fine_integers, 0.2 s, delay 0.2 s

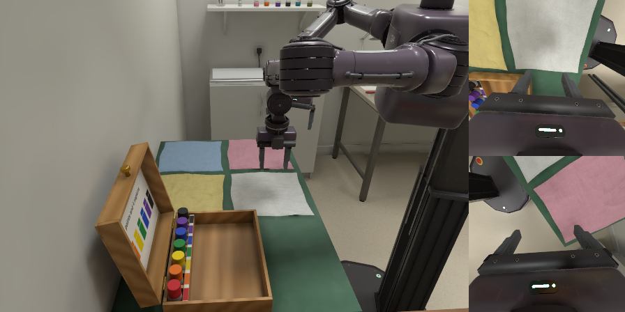R 377 -215 160, -1 0 -100, 98 -18 -1, 110. L 408 112 159, 0 0 -100, -96 -28 0, 62. Base. Camera 313 969 681, 22 -84 -50, -97 -25 1
37668,-21516,15957,-24055,-20148,65,11000,40824,11180,15933,-25161,18797,0,6212,0,0,0

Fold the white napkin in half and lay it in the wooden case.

37677,-21511,15954,-24055,-20149,66,11000,40990,10205,15938,-24942,19086,39,6212,104,-2,214
